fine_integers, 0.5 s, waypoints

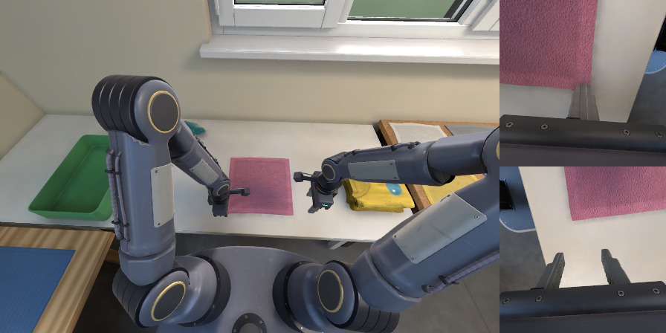R 340 -201 96, 1 7 -100, 100 -4 0, 53. L 328 117 16, 0 0 -100, -100 -3 0, 0. Base. Head 3 55. Camera 44 3 728, 57 3 -82, 5 -100 0
33992,-20069,9633,-22324,-21415,-813,5349,32795,11664,1560,22525,-21888,86,0,0,0,0,509,9605

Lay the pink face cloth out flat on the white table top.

34057,-19600,9463,-22327,-21418,-809,5349,32666,11775,1936,22469,-21850,21,1500,-1,-6,2,516,9605
